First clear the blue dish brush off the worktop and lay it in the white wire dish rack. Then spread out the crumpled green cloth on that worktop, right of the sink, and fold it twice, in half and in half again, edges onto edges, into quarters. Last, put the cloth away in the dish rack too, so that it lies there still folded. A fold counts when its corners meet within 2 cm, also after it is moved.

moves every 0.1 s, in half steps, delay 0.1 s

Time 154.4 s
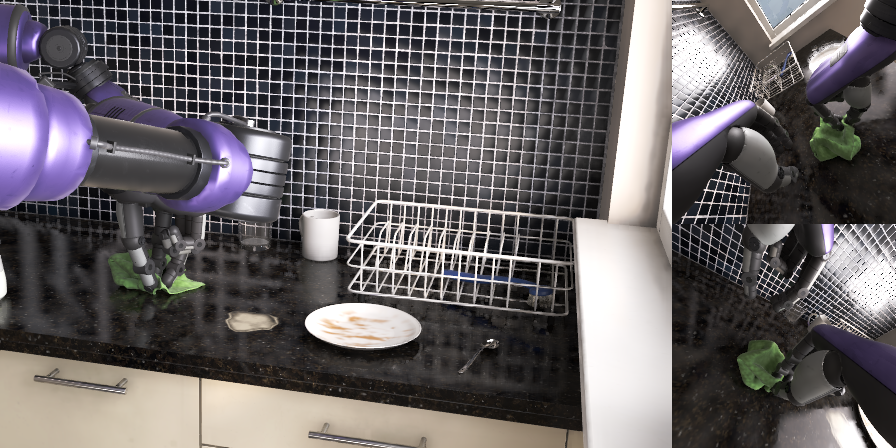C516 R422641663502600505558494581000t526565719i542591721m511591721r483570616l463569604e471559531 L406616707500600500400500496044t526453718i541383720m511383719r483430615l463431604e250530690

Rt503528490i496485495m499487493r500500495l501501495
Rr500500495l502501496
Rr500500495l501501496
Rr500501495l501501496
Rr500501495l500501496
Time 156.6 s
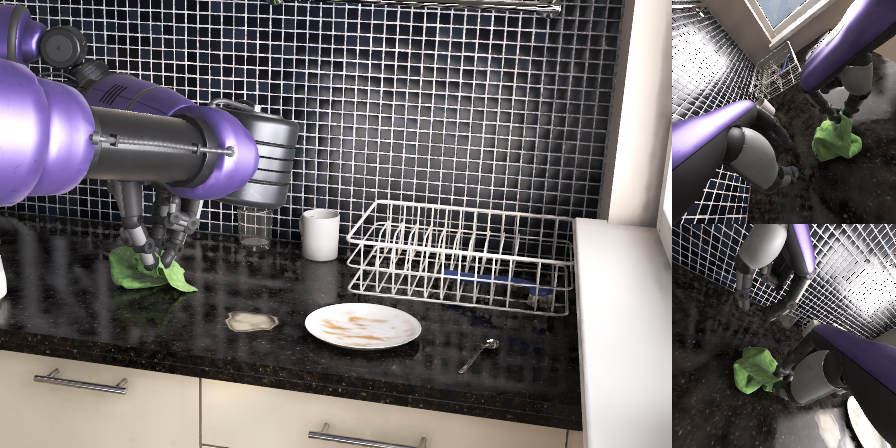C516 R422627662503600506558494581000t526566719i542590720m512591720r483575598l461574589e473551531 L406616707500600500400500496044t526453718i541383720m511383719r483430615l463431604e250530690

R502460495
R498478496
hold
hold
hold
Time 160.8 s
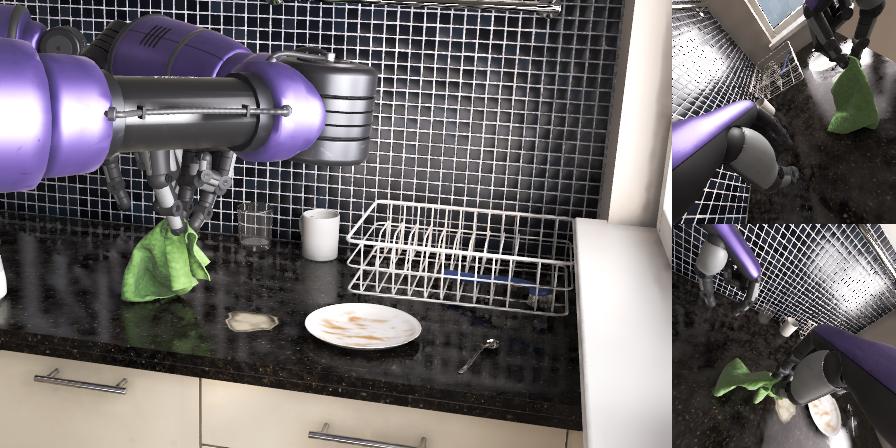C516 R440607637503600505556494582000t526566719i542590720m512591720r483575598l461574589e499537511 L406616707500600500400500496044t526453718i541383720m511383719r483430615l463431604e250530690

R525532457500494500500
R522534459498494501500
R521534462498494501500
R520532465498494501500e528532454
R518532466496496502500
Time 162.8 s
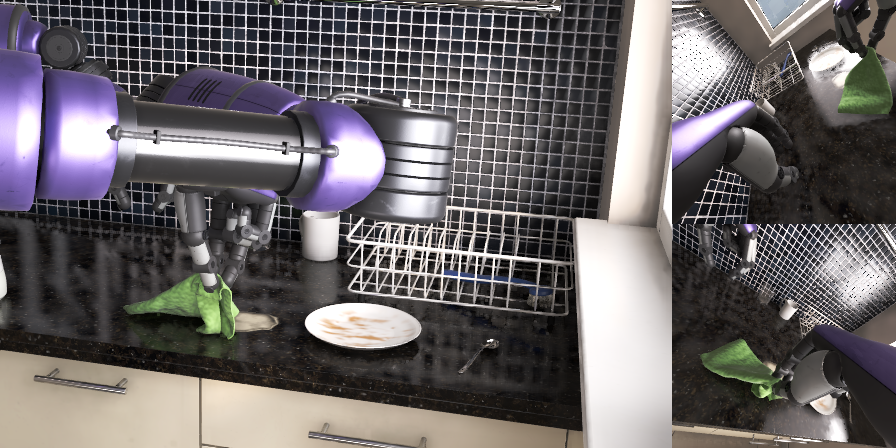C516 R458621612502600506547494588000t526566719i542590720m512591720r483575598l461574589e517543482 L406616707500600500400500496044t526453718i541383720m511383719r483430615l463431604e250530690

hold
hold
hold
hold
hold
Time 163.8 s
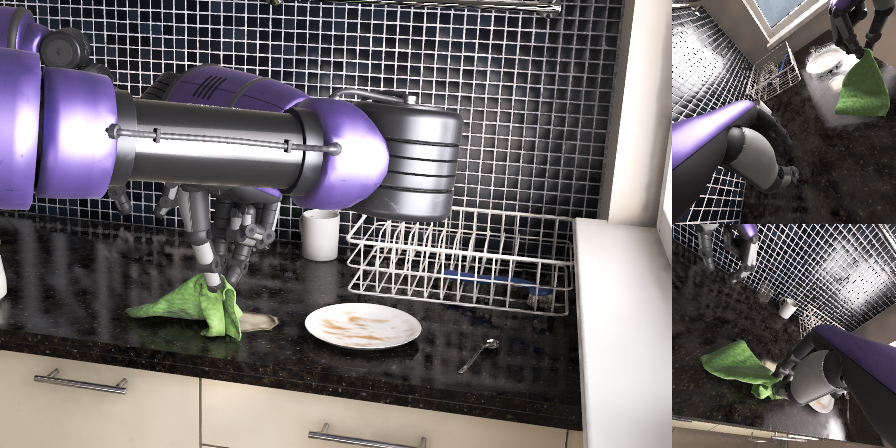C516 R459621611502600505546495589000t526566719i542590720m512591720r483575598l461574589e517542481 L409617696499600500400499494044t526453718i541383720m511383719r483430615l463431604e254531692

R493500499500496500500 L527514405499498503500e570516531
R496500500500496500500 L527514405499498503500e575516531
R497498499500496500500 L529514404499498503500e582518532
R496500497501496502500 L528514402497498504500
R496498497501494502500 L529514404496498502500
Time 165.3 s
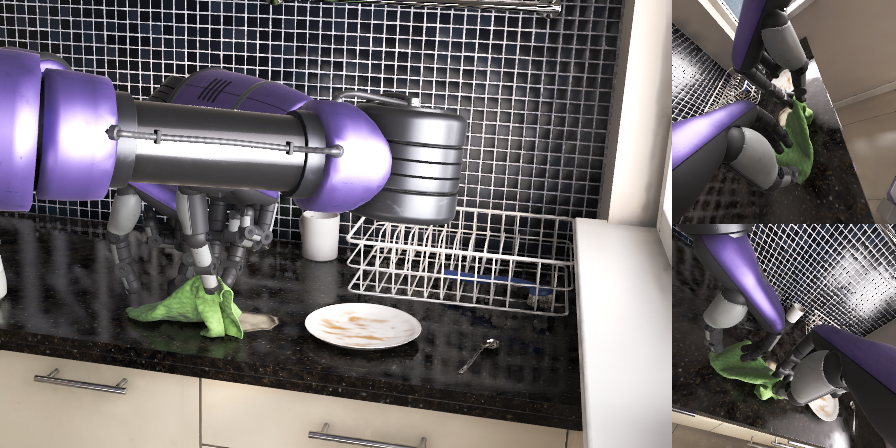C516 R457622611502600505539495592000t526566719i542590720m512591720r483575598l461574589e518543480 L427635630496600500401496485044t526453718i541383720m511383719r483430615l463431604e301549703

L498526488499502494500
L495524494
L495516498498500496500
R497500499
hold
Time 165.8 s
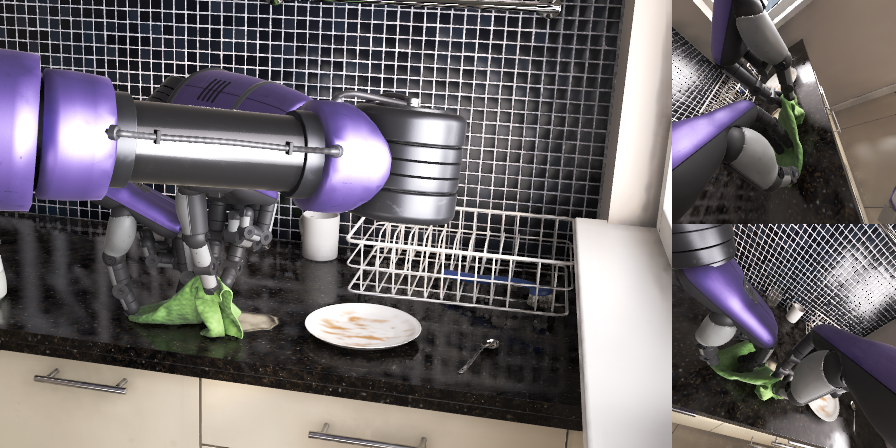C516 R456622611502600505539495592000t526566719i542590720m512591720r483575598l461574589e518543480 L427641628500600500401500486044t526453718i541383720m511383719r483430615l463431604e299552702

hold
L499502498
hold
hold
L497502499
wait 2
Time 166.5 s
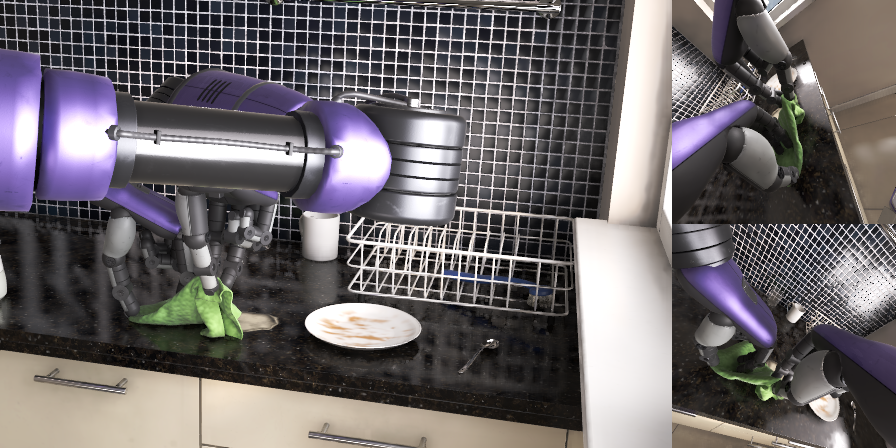C516 R456622611502600505539495592000t526566719i542590720m512591720r483575598l461574589e518543480 L427642628500600500401500486044t526453718i541383720m511383719r483430615l463431604e299552702

hold
hold
L497504499t501500499i500501499
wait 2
L496502497i500499500
Lt500496500i500501501m500502500r500500499l500500499
Lt501489498i499504499m500505498r500499495l501499496
Lt501481496i499508498m500509497r500500495
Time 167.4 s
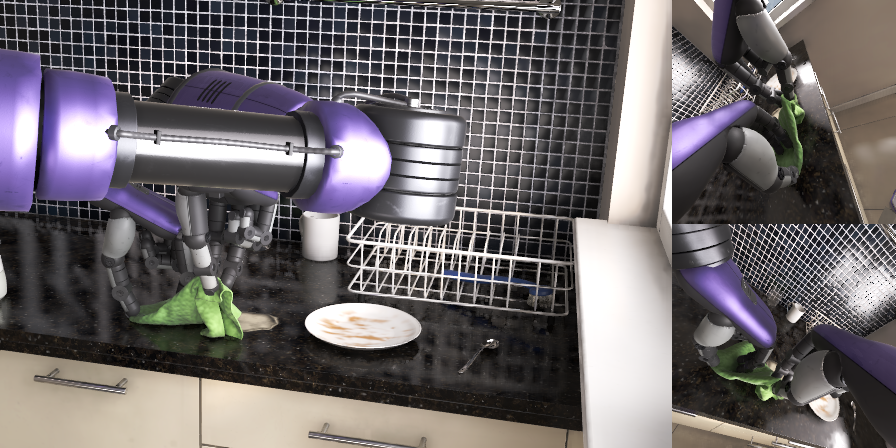C516 R456622611502600505539495592000t526566719i542590720m512591720r483575598l461574589e518543480 L427642628500600500401500486038t527450717i541384719m511385718r483430614l463431603e299552702

Lt501481495i499509497m500509497r500500495l501499496
Lt501487497i499507499r500500495l501499496
Lt501493499i500505500m499504500r500499495l501499496
Lt500496500i500504500m499504500r500499495l501499496
Lt500496499i500505499m500505499r500499495l500499496
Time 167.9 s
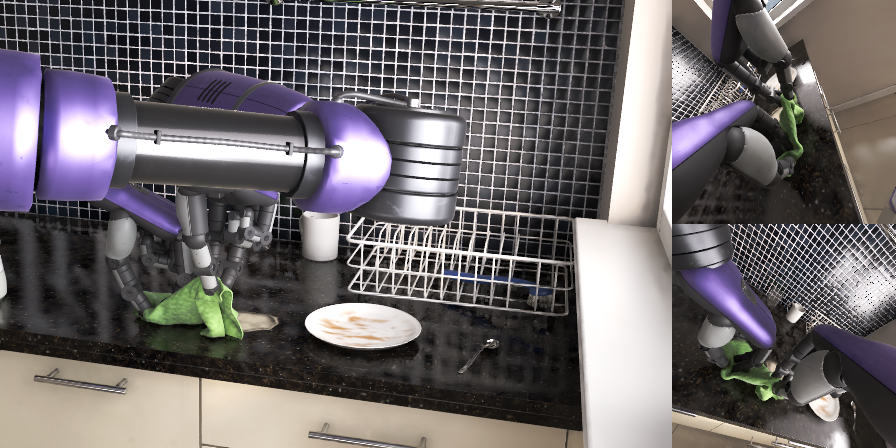C516 R456622611502600505539495592000t526566719i542590720m512591720r483575598l461574589e518543480 L427642627500600500401500486010t528431713i540394717m510395716r483429606l463429596e299552702

Lt500495499i500505499m500505499r500499495l500499496
L499500498t500494499i499505500m500505500r499499495l500499496
Lm500504500r499499496l500499496
Lt500493498i499505499m500505499r499498497
Lt501492498i500506499m500506499l500499498
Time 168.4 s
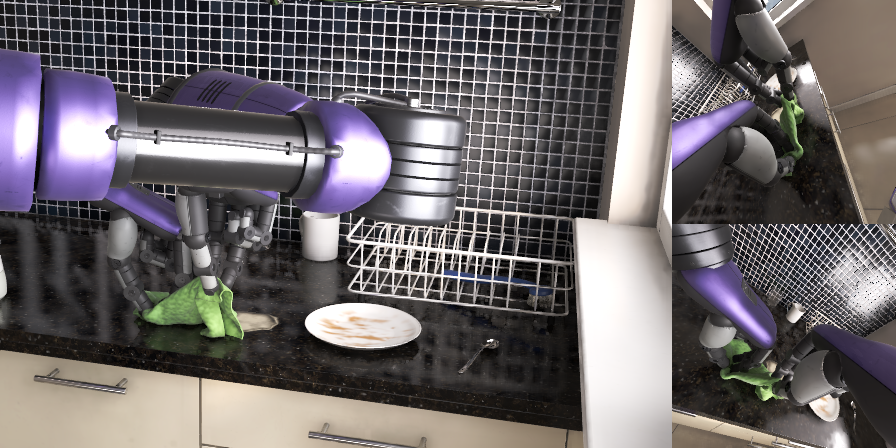C516 R456622611502600505539495592000t526566719i542590720m512591720r483575598l461574589e518543480 L427642627500600500401500486005t528430713i540397718m511399717r483428599l462427590e299552702

Lt501491498r500497499
Li500506498m500506498
Lt501489497i499507498m500507498
Li499507498r499499499
hold
Lt501488496i499508498m499507497
R497496499 L497498499
R501488502 L500482504499500503500
R503480505 L502464512500500504500t501487496m500508497
R505476509 L505450518501500506500e524466508
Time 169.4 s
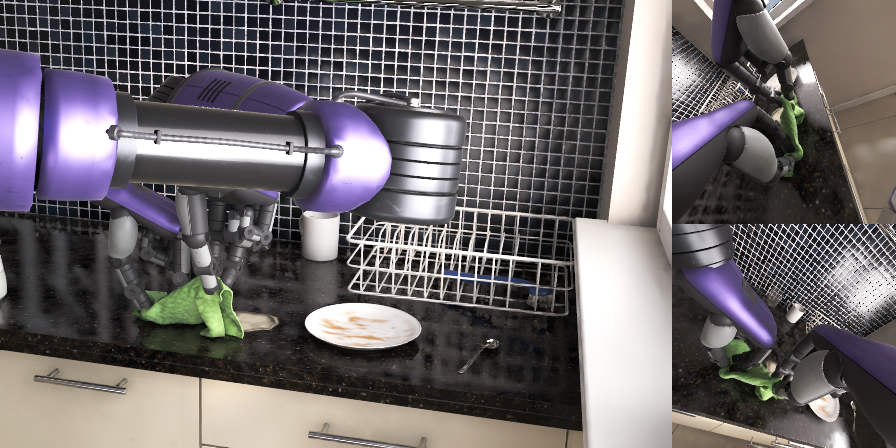C516 R457621612502600505539495592000t526566719i542590720m512591720r483575598l461574589e518542480 L427640628499600499401499486003t528430715i541400718m511401718r482425598l461427589e299550702

R505476509 L506448520499500507500
R505478513 L509448529i499508498
R503478519 L509448538t501486496m499508497
R500478522 L510444549500498500500
R502478526500502500500 L509442556t501485495i498508497m499509497
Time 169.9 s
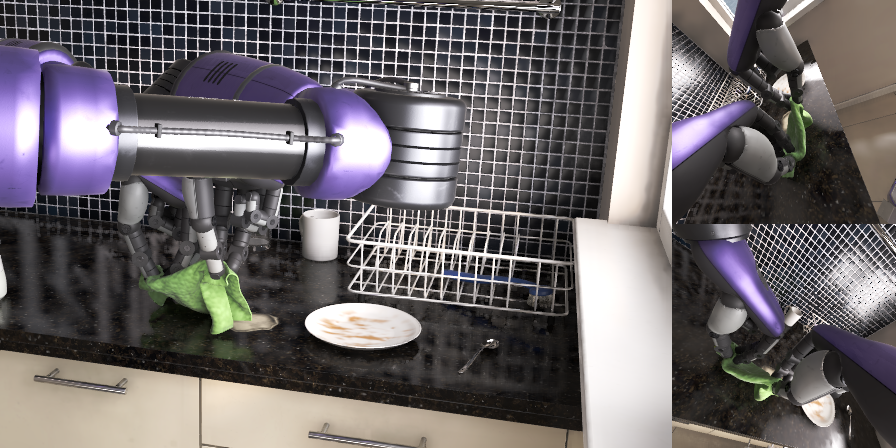C516 R458615616501600505538495592000t526566719i542590720m512591720r483575598l461574589e517538483 L429626636495600499401495486002t528430715i541401718m511401718r482425598l461427589e297541703

R502480530500502500500 L511446560502498499500i498509497
R503482537500502500500 L511452564t501484495
R502484546 L509462570501498497500
R502488555500502500500e477512539 L508472575m500509496
R500492565 L505482579i498509497m500510496
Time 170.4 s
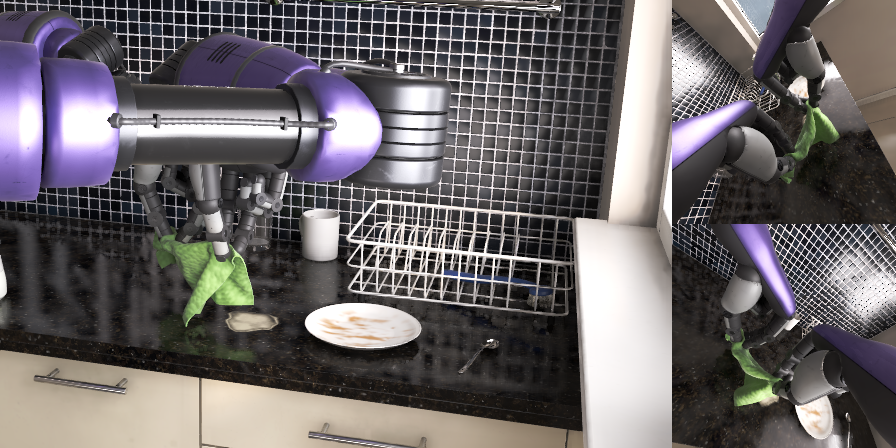C516 R460611627501600503540497592000t526566719i542590720m512591720r483575598l461574589e512535492 L433614654496600499401495485002t527430716i541401719m511402719r482425598l461427589e289536703

R500496572 L506490580503498496500
R500498574502502499500 L506494580502498495500i498510497
R500498574 L503494580t501483494
R501496576 L503494580
R503496575 L505494579503498496500e508498503
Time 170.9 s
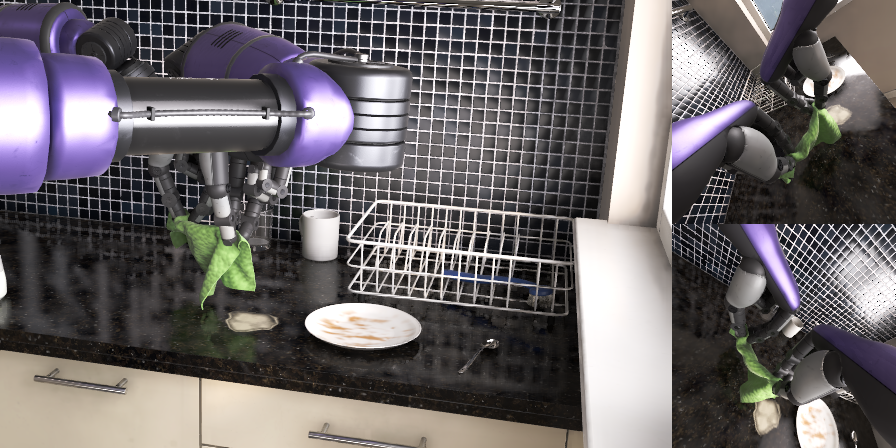C516 R460611646499600499540501591000t526566719i542590720m512591720r483575598l461574589e502534507 L434612676497600499401497485002t527430716i541402719m511402719r482425598l461427589e282535702

R504496572506502499500 L505494579503498496500
R502496569 L504492577
R501496558505502497500 L501494563503498496500
R499496541 L501496545
R499496521 L499498521
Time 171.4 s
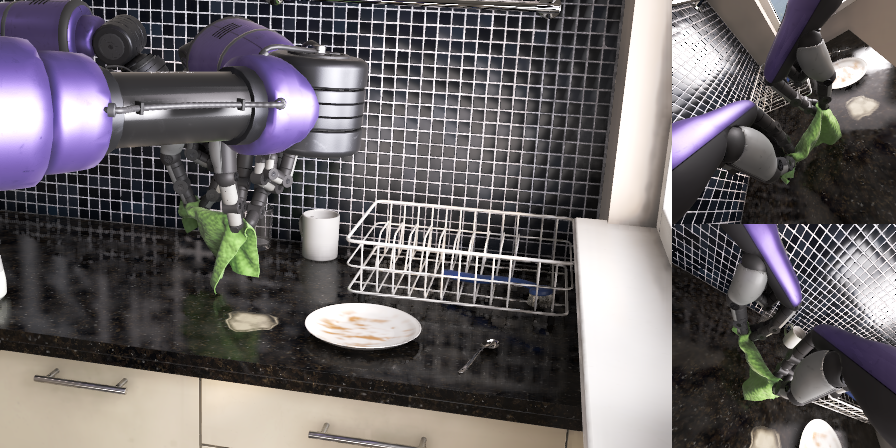C516 R461611664499600497541503591000t526566719i542590720m512591720r483575598l461574589e491533520 L436611696498600498401498485002t527430716i541402719m511402719r482425598l461427589e280534701

hold
hold
L498498496504500498500
hold
hold
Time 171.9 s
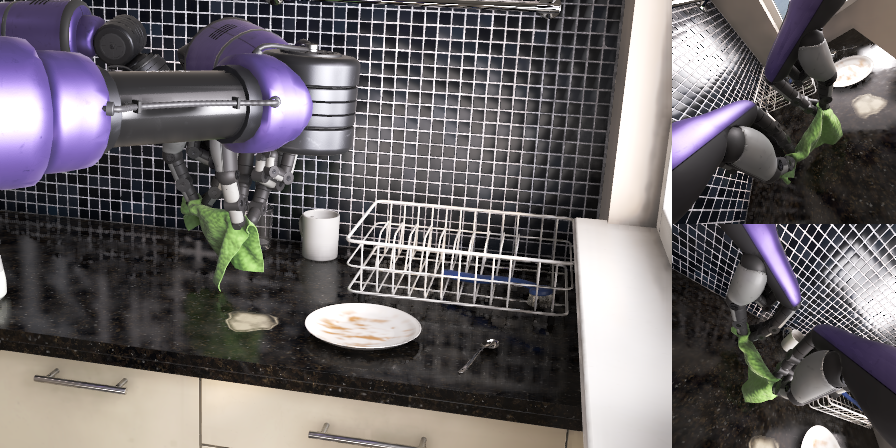C516 R462610666500600500541500591000t526566719i542590720m512591720r483575598l461574589e491534519 L437611698499600500401499484002t527430716i541402719m511402719r482425598l461427589e279534701

hold
hold
hold
R481508485 L484506486
R466518473 L466516473
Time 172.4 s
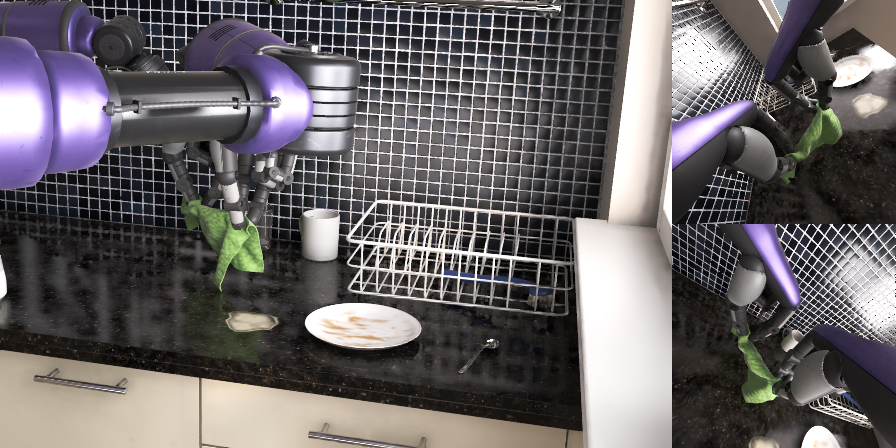C516 R461611666500600501541499591000t526566719i542590720m512591720r483575598l461574589e492534519 L436611698500600500401500484002t527430716i541402719m511402719r482425598l461427589e278534701

R454524463e506532490 L454524463
R452524460 L449524463
R452530460 L451528462
R453534461 L451532462
R453534461 L452532464
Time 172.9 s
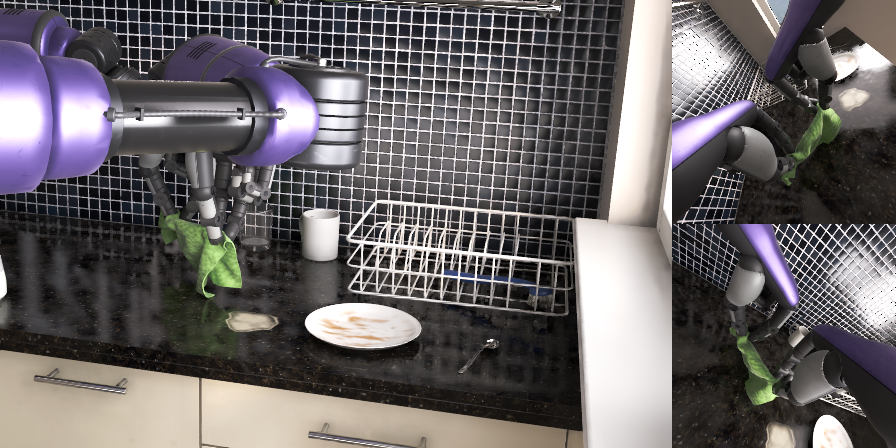C516 R450618657501600502542498591000t526566719i542590720m512591720r483575598l461574589e494539516 L425618688501600501401501484002t527430716i541402719m511402719r482425598l461427589e266534697

R451534462 L452532464
R452536464 L454532463
R454536463e496536497 L454536463
R455536462 L455538465
R454538463e495556494 L455536465
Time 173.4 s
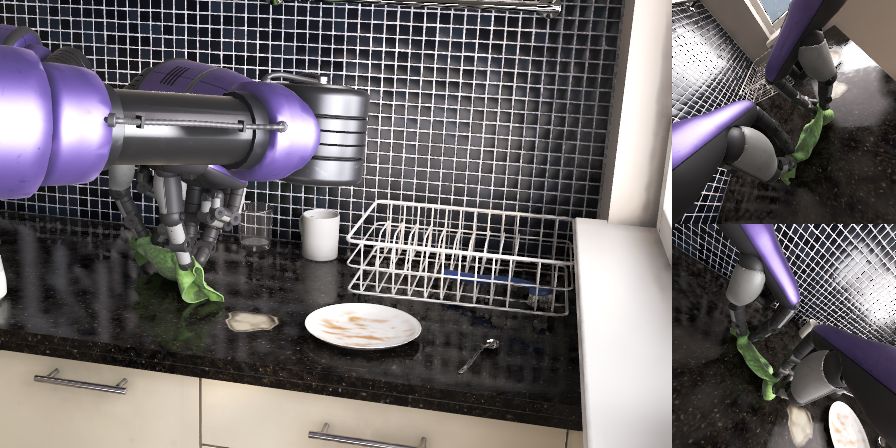C516 R437627647500600502542498591000t526566719i542590720m512591720r483575598l461574589e494545515 L412627678500600501401501484002t527430716i541402719m511402719r482425598l461427589e256533693

R454538463e491574491 L454534463
R455536465e490562494 L455534465
R462530470 L459530469
R470524477 L470522477
R482512487 L483512489
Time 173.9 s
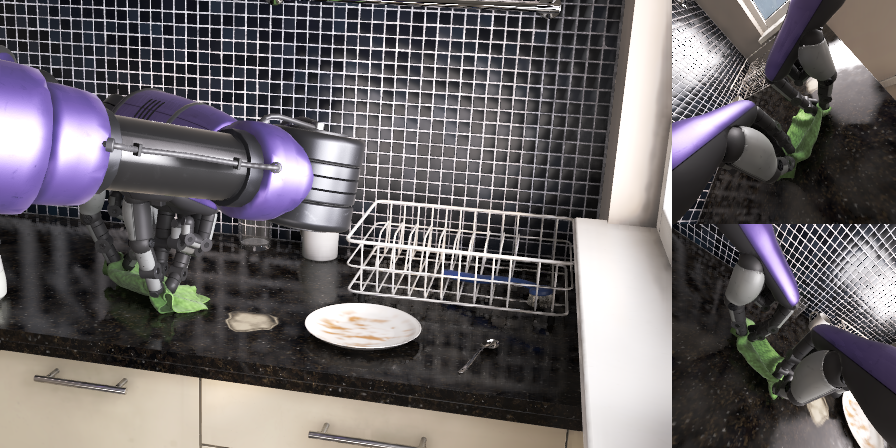C516 R427636639501600502542498591000t526566719i542590720m512591720r483575598l461574589e492557514 L401636670501600501401501484002t527430716i541402719m511402719r482425598l461427589e249532689

hold
hold
hold
hold
hold
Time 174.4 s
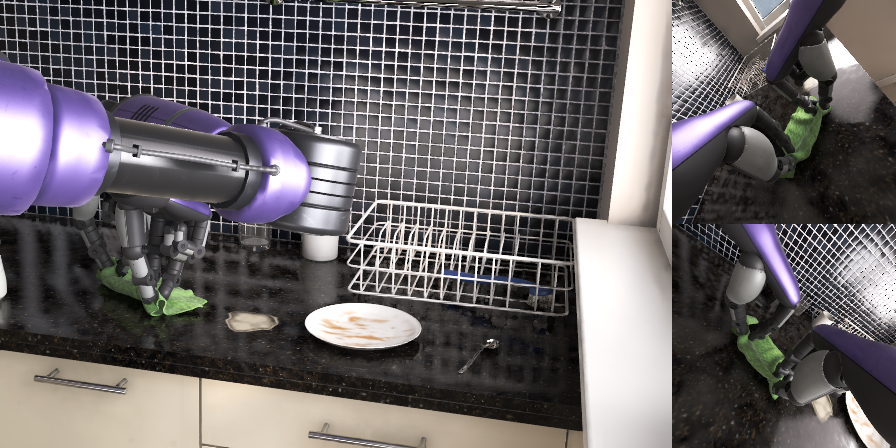C516 R425638638500600500541500591000t526566719i542590720m512591720r483575598l461574589e492557514 L400637669500600500401500484002t527430716i541402719m511402719r482425598l461427589e249532689

Rt502518494i498494497m499494496r500499503l501499502 Lt500490497i499505498m499505497r500501503l501501503
Rt501503497i499507499m499507498r500498507l502496509 Lt499503500i500497500m500497499r500502506l502504508
Rt500492499i499514500m500515499r500494512l501497510 Lt499512501i501492500m500491500r500504514l501504510
Rt500488500i500516500m500515500r500496513l501497512 Lt499514502i501492501m500491501r500502508
Rt500487501i500513499m500512501r500498509 Lt499513502i500493501m500493501
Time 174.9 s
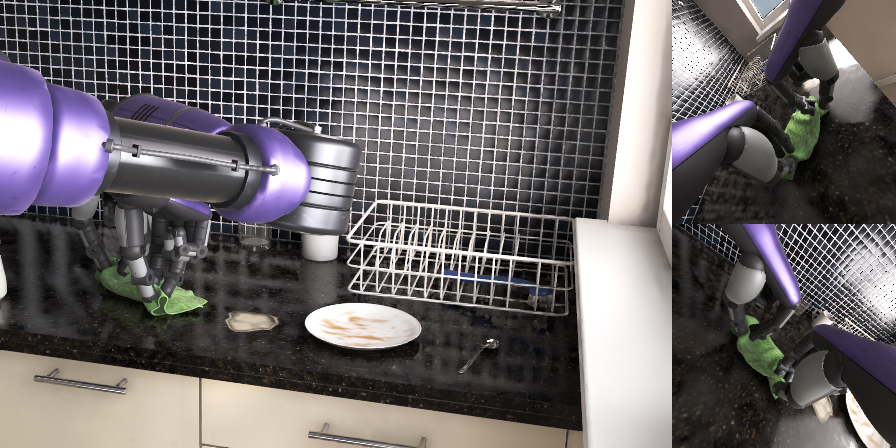C516 R425638638500600500541500591016t526561717i541603720m511604719r483570610l462570599e492557514 L400637669499600500401499484019t526440717i542395719m511394719r482429610l462431599e249532689

Rt500495500i500505499m500504500r500501505l501498505 Lt500504500i500498500m500498500r500500504l501500503
Rm500499500r500500503 Ll501500503
Rt500502500m500498500l500500501 Lt500498500l501500503
Ri500499500r500500501 Lr500501503l501500503
hold
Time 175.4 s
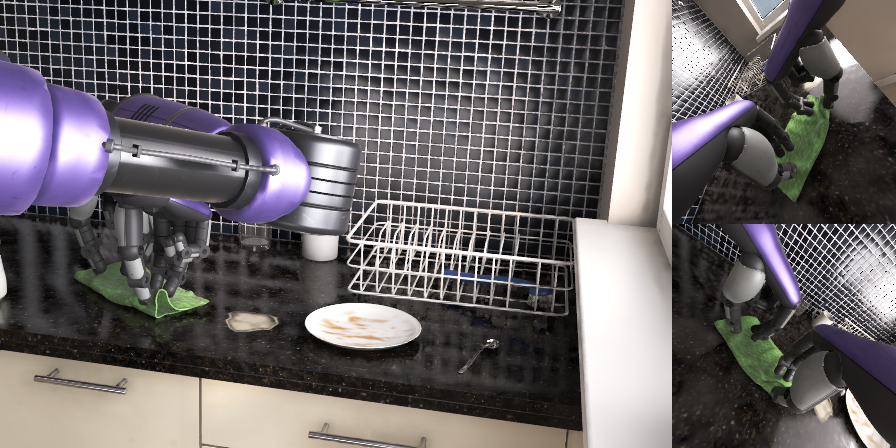C516 R425638638500600500541500591024t526557718i541608719m511607719r483570616l463568604e492557514 L400637669499600500401499484025t526444718i542393719m511392719r482429614l462431603e249532689

Ll501501502
hold
hold
R495482496 L496482497
R495468494 L494468497
R500458491 L493460504
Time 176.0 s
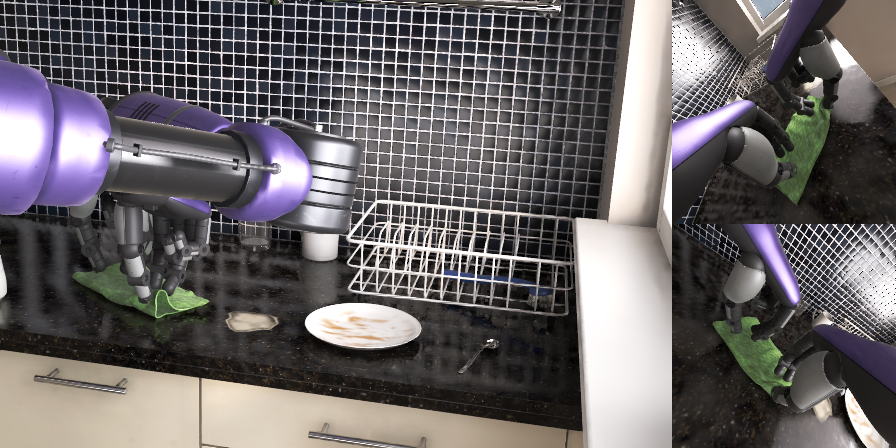C516 R425634637500600501541499591024t526557718i541607719m511607719r483570616l462569604e492555514 L400634669500600500401500484024t526443718i542393719m511392719r483430616l463432605e248531689

R508462485 L491462514500502500500
R523466479 L490466537500508500500
R537470472498498501500e536494461 L488468556498514501500
R544470463498496501500e542496451 L489468569498516501500
R548470462498496501500 L487468574498514501500
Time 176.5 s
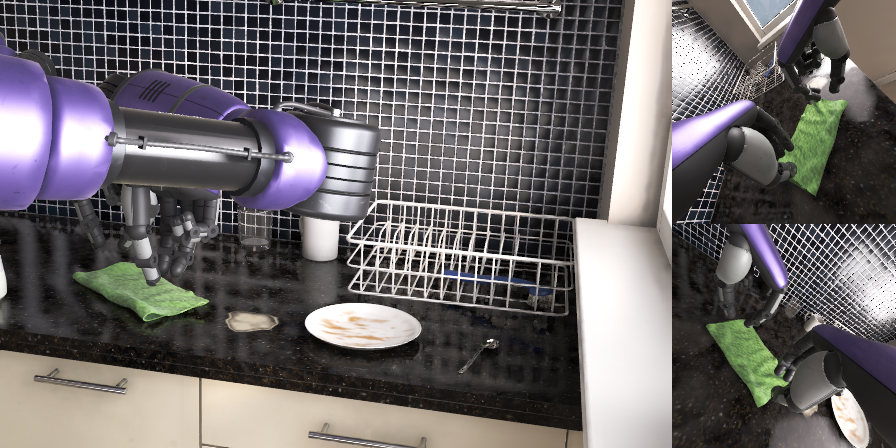C516 R432625631500600501540499592024t526557718i541607719m511607719r483570616l462569604e500550507 L397625680499600500400499494024t526443718i542393719m511392719r483430616l463432605e242528685

R546472462 L486470573500512500500
R543474466498498501500 L486472568500512500500
R534478473 L488478551500510500500
R524486481496498500500 L492484536502506499500
R511494487 L493494517
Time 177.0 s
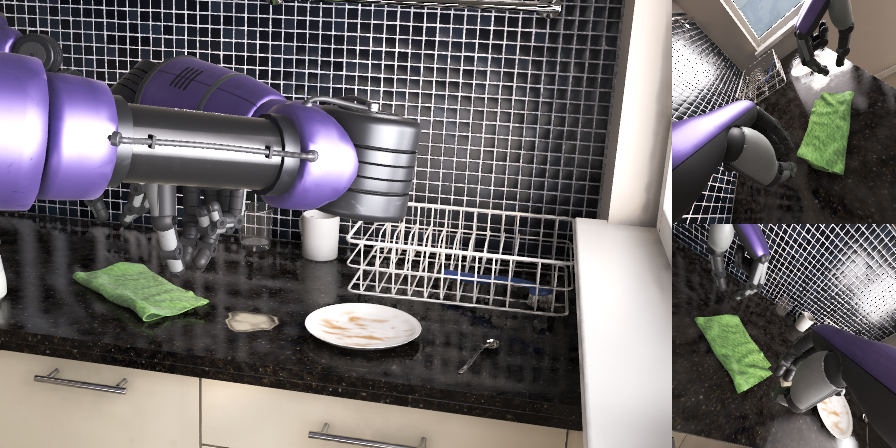C516 R443619623499600502538499592024t526557718i541607719m511607719r483570616l462569604e508546496 L395619696500600499400500506024t526443718i542393719m511392719r483430616l463432605e241527684

hold
L497500499
R497498499
R499500503500502500500 L499500498
R503506519502506499500 L503508501501502502500
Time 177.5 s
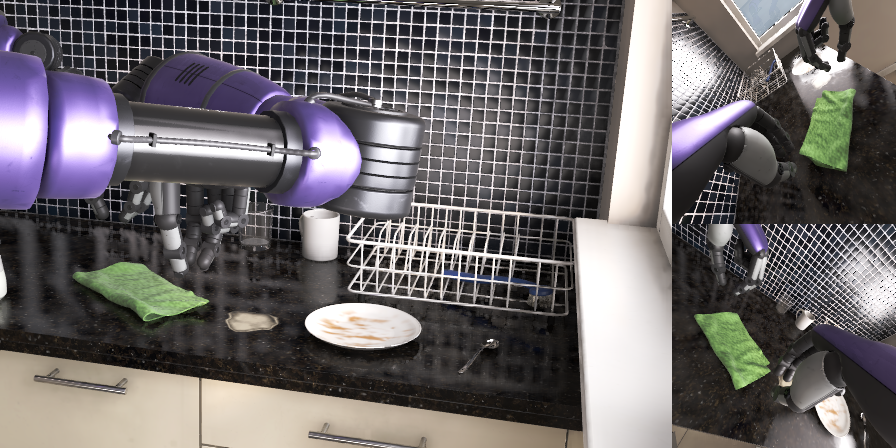C516 R443619623499600501538500592024t526557718i541607719m511607719r483570616l462569604e508546496 L395619696500600500400500505024t526443718i542393719m511392719r483430616l463432605e241526684

R506516537501512497500 L508518503
R512526557501516497500 L512528505500504500500
R515530571503520496500e458530549 L513534507500506500500
R515530576504522495500 L516536505501506497500
R515532576507524496500 L518534504502504499500
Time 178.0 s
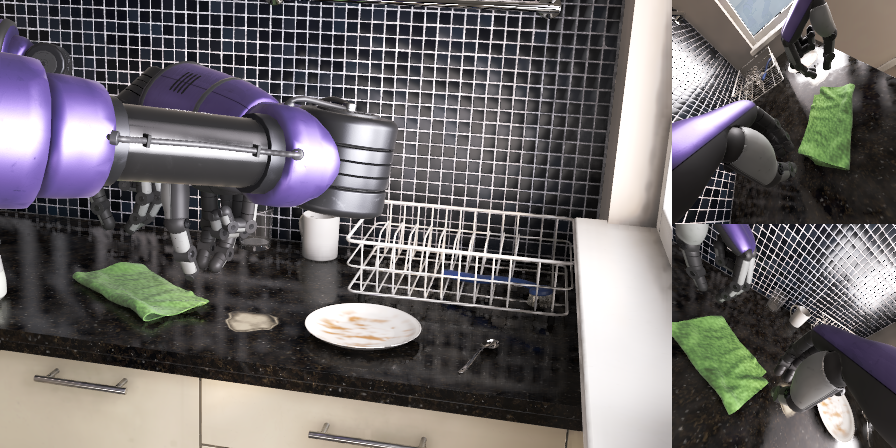C516 R447626639501600500552500585024t526557718i541607719m511607719r483570616l462569604e499549509 L398627698499600500400499510024t526443718i542393719m511392719r483430616l463432605e246529688

R516530573509522495500 L514532506502504499500
R514528565509520495500 L513530504501504497500
R508524545508514494500 L508526503501504497500
R502522526507508496500 L504522498
R498522510507504496500 L501520497
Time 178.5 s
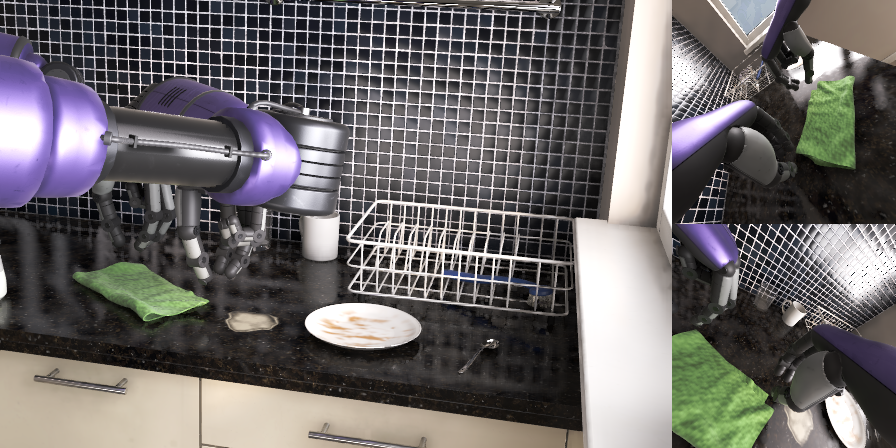C516 R450634654503600501565498576024t526557718i541607719m511607719r483570616l462569604e487553520 L402635699499600500401499513024t526443718i542393719m511392719r483430616l463432605e252532691

R501524502 L498520496
R496524500e495532496 L496522497
R496524500 L496522497
R495526498 L498520496
R497522499 L498516496
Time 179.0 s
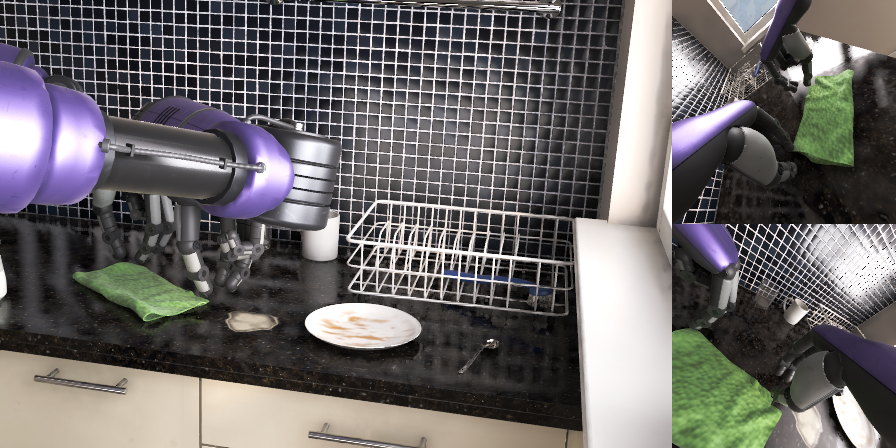C516 R451641655504600503565495576024t526557718i541607719m511607719r483570616l462569604e486558520 L402641699499600500401499513024t526443718i542393719m511392719r483430616l463432605e253533691

R499512498 L498510496
hold
Rt500499500
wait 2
L497502499i500499501
hold
Rt500499501 L499504498
R498502496 L497504499
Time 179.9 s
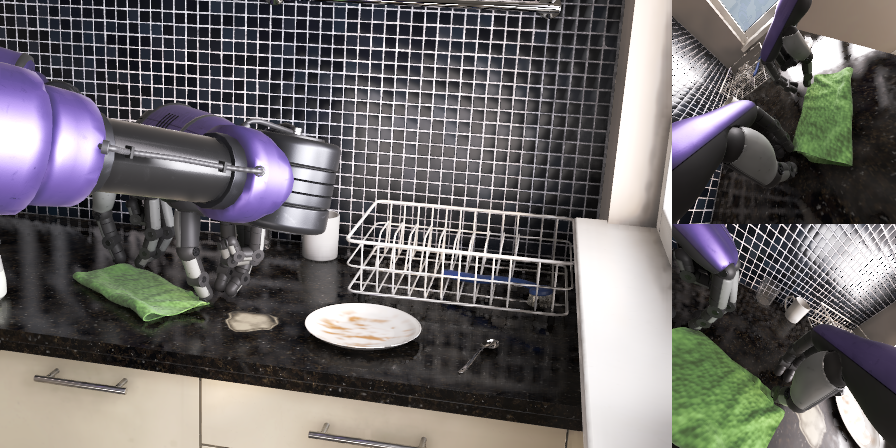C516 R451642655504600503565495576024t526557717i541607719m511607719r483570616l462569604e486558520 L402643698500600500401500513024t526443718i541394719m511392719r483430616l463432605e253533691

R501502493
R505502488
R507504487 Li500498501
R509504486 Li500497501
R508504489t499497500
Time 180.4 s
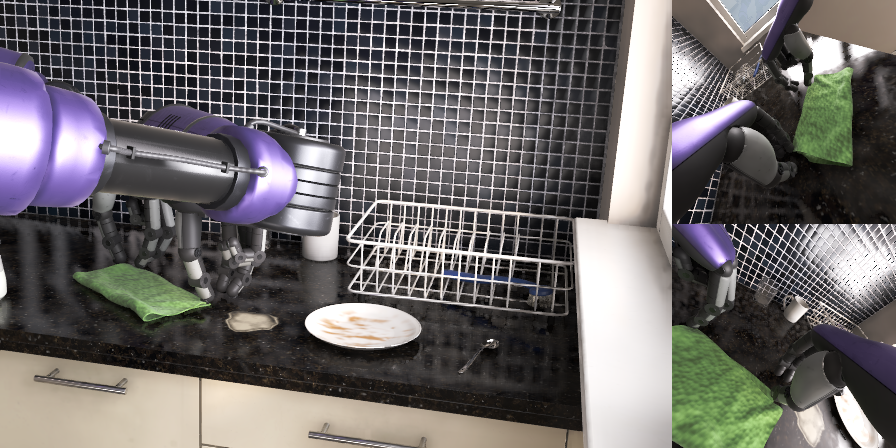C516 R452642653504600504565495576023t527558718i541607719m511607719r483570616l462569604e488558518 L402643698500600500401500513024t526443718i541394719m511392719r483430616l463432605e253533691

R508504489
hold
Rt498497501 Li501497501
Rt498497501 Li501496501
hold
